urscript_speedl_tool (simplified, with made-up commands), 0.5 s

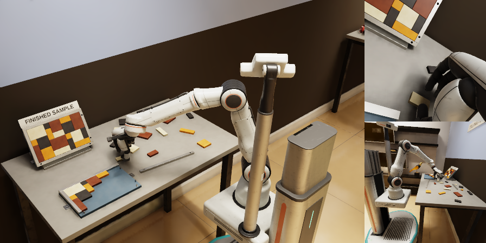R -266 1112 1527, -3 100 5, -47 -6 88, 17, tips 24 39 155, 24 94 156, 9 61 105, -14 57 94, -31 55 85. Base. Camera 1982, 1 52 86, 100 -2 0

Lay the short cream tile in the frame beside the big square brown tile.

speedl(in_tool([0.010, -0.003, 0.027, 0.00, 0.00, -0.12]), a=5)
rq_move(225)
set_thumb([0.000, 0.003, 0.000])
set_index([0.000, -0.003, 0.000])
set_middle([0.000, 0.000, 0.000])
set_ring([0.000, 0.000, 0.000])
set_little([0.000, 0.000, 0.000])
set_base([0.000, 0.000, 0.000])
